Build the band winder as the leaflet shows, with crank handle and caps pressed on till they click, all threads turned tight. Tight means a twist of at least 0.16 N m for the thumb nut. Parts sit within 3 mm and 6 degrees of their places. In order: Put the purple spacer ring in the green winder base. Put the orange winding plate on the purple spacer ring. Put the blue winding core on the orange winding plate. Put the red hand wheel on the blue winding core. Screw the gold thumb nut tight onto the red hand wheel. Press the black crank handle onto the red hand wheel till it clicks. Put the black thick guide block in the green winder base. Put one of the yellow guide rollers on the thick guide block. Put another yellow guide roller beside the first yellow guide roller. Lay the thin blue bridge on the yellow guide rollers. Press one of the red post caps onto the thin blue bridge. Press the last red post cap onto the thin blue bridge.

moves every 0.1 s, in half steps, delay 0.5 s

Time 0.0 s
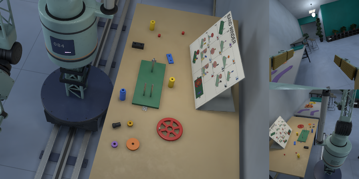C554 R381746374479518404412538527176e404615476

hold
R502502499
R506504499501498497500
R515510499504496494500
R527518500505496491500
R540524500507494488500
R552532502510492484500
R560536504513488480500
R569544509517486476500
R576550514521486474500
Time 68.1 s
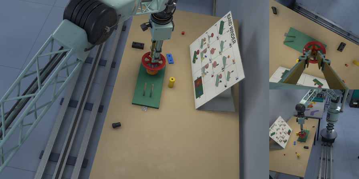C554 R543800521500600500500500600026e478668434

R500504500500580500500
R498504501500580500500
R500504500500582500500
R500504500500582500500
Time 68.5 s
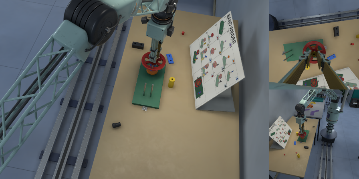C554 R543800521500600500557500582026e478669434

R500504500500582500500
R500504500500580500500
R500504500501580502500
R500504500500562500500
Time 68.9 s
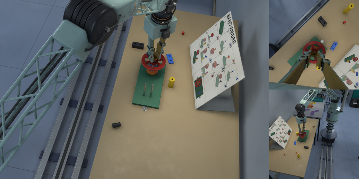C554 R543800521500600500594500535026e478669434

R500504500500528500500
hold
hold
R500504500500466500510
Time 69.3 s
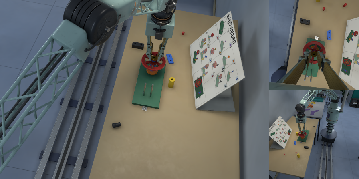C554 R543800521500600500599500483026e478669434

R500504500500434500500
R500504500500420500500
R500504500500418500500
R500498500500418500500
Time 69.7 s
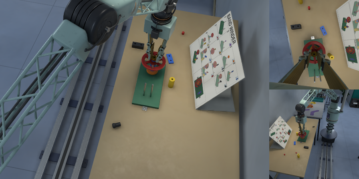C554 R543800521500600500590500457026e478668434

R500498500500420500500
R500500500500420500500
R500500500500420500500
R500500500500420500500
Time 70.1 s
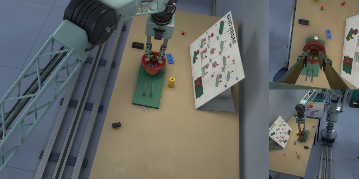C554 R543801521500600500600500502037e478669434

R500500500500420500500
R500500500500420500500
R500500500500420500500
R500500500500420500500
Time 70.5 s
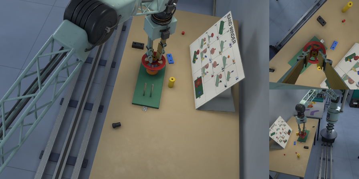C554 R543801521500600500581500558037e478669434

R500500500500420500500
R500500500500418500500
R500500500500420500500
R500500500500420500500
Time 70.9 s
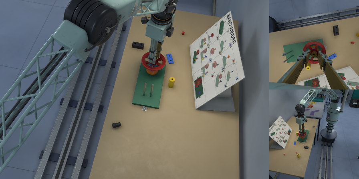C554 R543801521500600500534500594037e478669434

R500500500500420500500
R500500500500420500500
R500500500500420500500
R500500500500420500500
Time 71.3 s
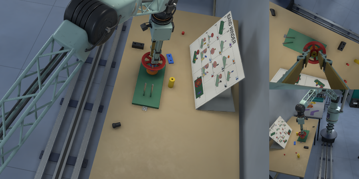C554 R543801521500600500481500598037e478669434

R500500500500420500500
R500500500500420500500
R500500500500420500500
R500500500502420499500
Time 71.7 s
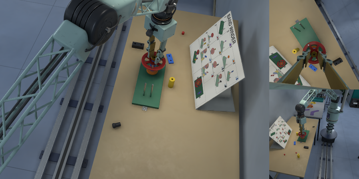C554 R543800521500600500424500565037e478669434

R500500500502420499500
R500500500500420500500
R500500500500420500500
R500500500500420500500
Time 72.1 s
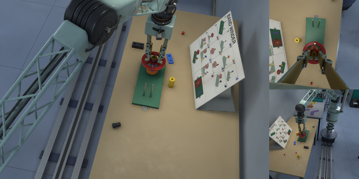C554 R543801521500600500401500510037e478669434

R500500500500420500500
R500500500500420500500
R500502500500420500500
R500498500500420500500
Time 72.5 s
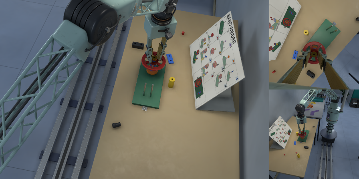C554 R543800521500600500412500452037e478669434

R500500500500420500500
R500500500500420500500
R500500500502420499500
R500500500502420499500
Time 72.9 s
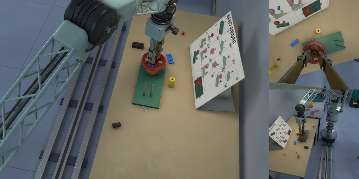C554 R543801521500600500455500411037e478669434

R500500500500420500500
R500500500500424500500
R500500500500450500500
R500498500500480500500
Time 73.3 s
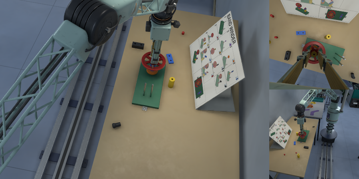C554 R543800521500600500513500401037e478669434

R500500500
hold
hold
hold
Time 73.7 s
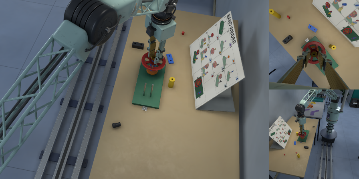C554 R543801521500600500564500423037e478669434

R500500500500534500463
R500500500500568500500
R500500500500580500500
R500502500500580500500
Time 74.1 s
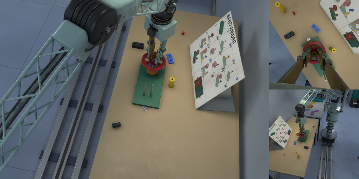C554 R543800520500600500567500426037e478669434

R500502500500582500500
R500502500500582500500
R500502500500580500500
R500502500500580500500
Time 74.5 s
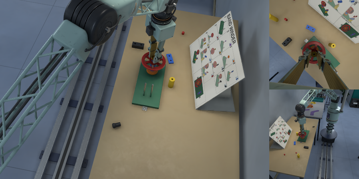C554 R543800521500600500534500406026e478669434

R500502500498580501500
R500502500500580500500
R500502500500582500500
R500502500500580500500
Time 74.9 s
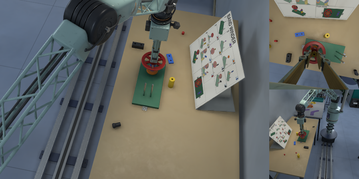C554 R543800521500600500474500403026e478669434

R500502500500580500500
R499502498500580500500
R499502498500582500500
R499502498500582500500
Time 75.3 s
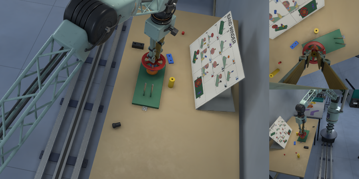C554 R543800521500600500424500435026e478669434

R499502498499580503500
R499502498499580503500
R499502498500580500500
R499502498500580500500
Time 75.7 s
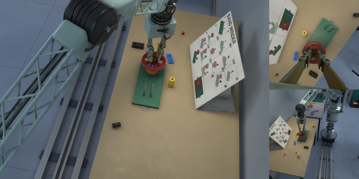C554 R543801521500600500400500490026e478669434

R499502498498580501500
R499502498498580501500
R499502498500580500500
R499502498500580500500
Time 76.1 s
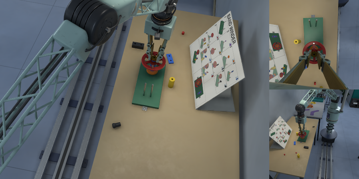C554 R543801521500600500412500548026e478669434

R499502498501580502500
R499502498501580502500
R500502500500580500500
R498502501498580501500
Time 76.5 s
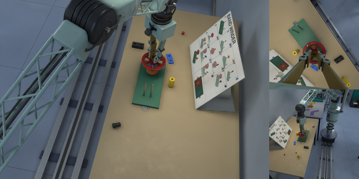C554 R543801521500600500455500589026e478669434

R500502500501580502500
R500502500501580502500
R500502500500582500500
R500502500498582501500
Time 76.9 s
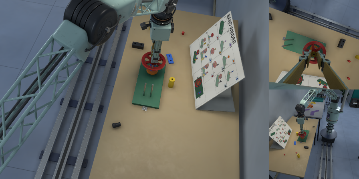C554 R543801521500600500514500599026e478669434

R500502500500580500500
R500502500500580500500
R498502501500580500500
R500502500500580500500
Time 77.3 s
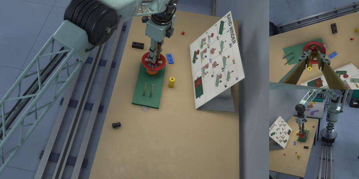C554 R543801521500600500562500579026e478669434

R500502500500580500500
R500502500500580500500
R500502500500576500500
R500502500500550500500
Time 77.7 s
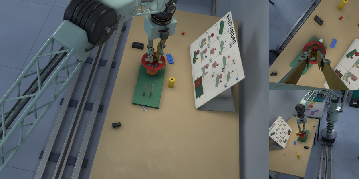C554 R543801521500600500597500522026e478669434

R500502500500520500500
hold
hold
R500502500500466500511
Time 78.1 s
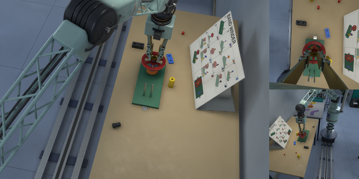C554 R543801521500600500593500464026e478669434

R500502500500432500500
R500502500500418500500
R500500500500418500500
R500498500500418500500
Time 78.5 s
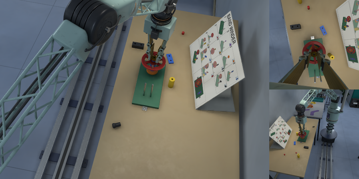C554 R543801521500600500590500456026e478669434

R500498500500418500500
R500500500500420500500
R500500500500420500500
R500500500500420500500
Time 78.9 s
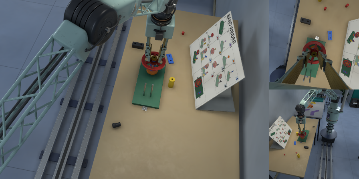C554 R543801520500600500600500509037e478669434

R500500500500420500500
R500500500500420500500
R500500500500418500500
R500500500500420500500
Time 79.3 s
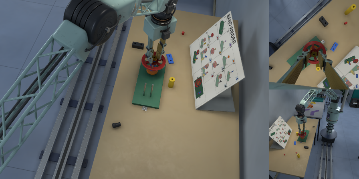C554 R543801520500600500577500564037e478669434

R500500500500420500500
R500500500500420500500
R500500500500420500500
R500500500500420500500
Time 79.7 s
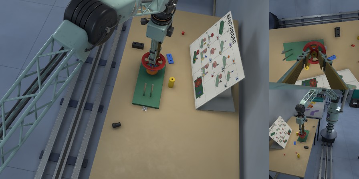C554 R543801520500600500526500596037e478669434

R500500500500420500500
R500500500500420500500
R500500500500420500500
R500500500500420500500
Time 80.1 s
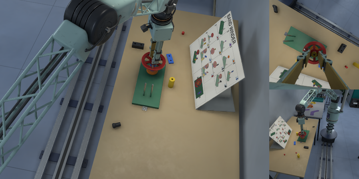C554 R543801520500600500474500597037e478669434

R500500500500420500500
R500500500500418500500
R500500500500418500500
R500500500500420500500
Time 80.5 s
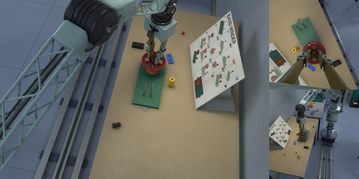C554 R543801521500600500419500559037e478669434

R500500500500420500500
R500500500500420500500
R500500500502420499500
R500500500502420499500
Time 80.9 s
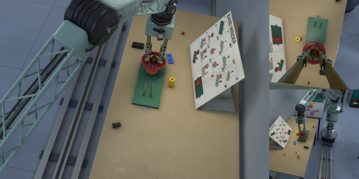C554 R543801521499600500400499502037e478669434

R500500500500420500500
R500500500500420500500
R500500500500420500500
R500498500500420500500
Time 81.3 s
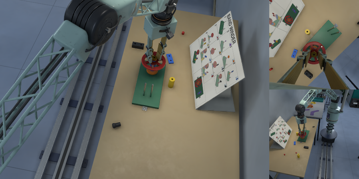C554 R543801521500600500416500445037e478669434

R500500500500420500500
R500502500500420500500
R500500500500420500500
R500500500500420500500
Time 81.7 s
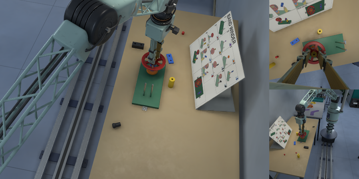C554 R543801520500600500462500407037e478669434

R500500500500420500500
R500500500500422500500
R500500500500448500500
hold
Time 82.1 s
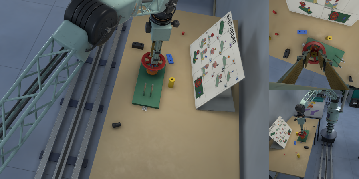C554 R543801521500600500514500401037e478669434

hold
hold
R500500500500534500463
R500500500500568500500
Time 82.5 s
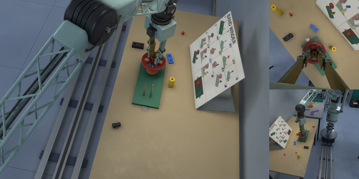C554 R543801521500600500567500426037e478669434

R500500500500580500500
R500500500500580500500
R500500500500580500500
R500500500500582500500
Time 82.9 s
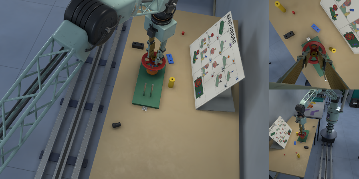C554 R543801521500600500561500421036e478669434

R500500500500582500500
R500500500500580500500
R500500500500580500500
R500500500500580500500
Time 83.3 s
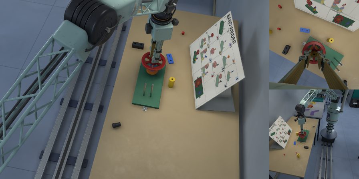C554 R543801521500600500505500400026e478669434

R500500500500580500500
R500500500500580500500
R499500498500580500500
R499500498500582500500
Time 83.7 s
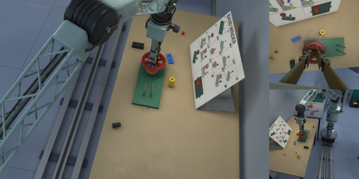C554 R543801521500600500447500415026e478669434

R499500498500580500500
R499500498498580501500
R499500498498580501500
R499500498500580500500
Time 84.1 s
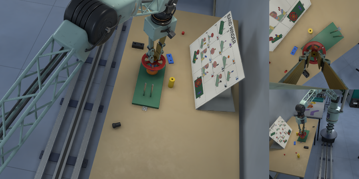C554 R543801521500600500408500460026e478669434

R499500498500582500500
R499500498501580502500
R499500498499580503500
R499500498498580501500
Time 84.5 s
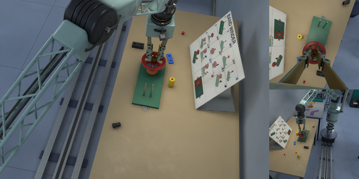C554 R543801521500600500402500519026e478669434

R499500498498580501500
R499500498500580500500
R499500498500582500500
R499500498500580500500
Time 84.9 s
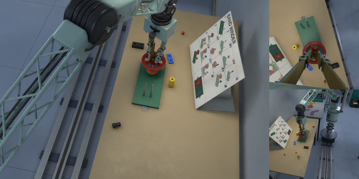C554 R543801521500600501430500571026e478669434

R497500499500580500500
R497500499500580500500
R500500500500580500500
R500500500501580502500
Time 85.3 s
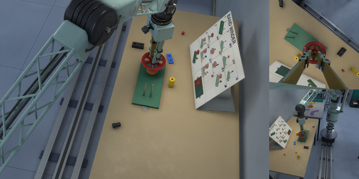C554 R543801521500600500483500599026e478669434

R500500500501580502500
R498500501500580500500
R498500501500580500500
R500500500500582500500
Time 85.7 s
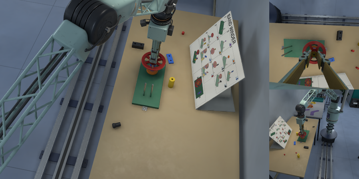C554 R543801521500600500542500591026e478669434

R500500500501582502500
R500500500500580500500
R500500500500580500500
R498500501500580500500
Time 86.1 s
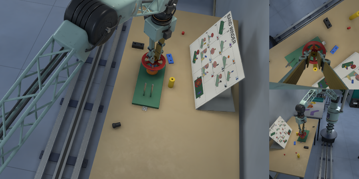C554 R543801521500600500586500551026e478669434

R500500500500576500500
R500500500500550500500
hold
R500500500500504500500
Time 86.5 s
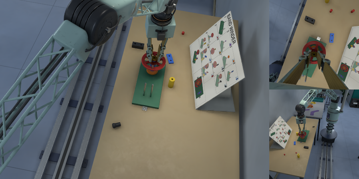C554 R543801521500600500600500493026e478669434

hold
hold
R500500500500466500511
R500500500500432500500
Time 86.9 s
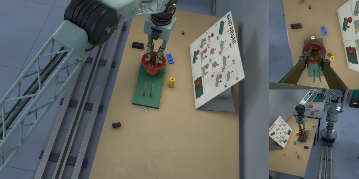C554 R543801521500600500591500457026e478669434

R500500500500418500500
R500500500500418500500
R500500500500420500500
R500500500500420500500
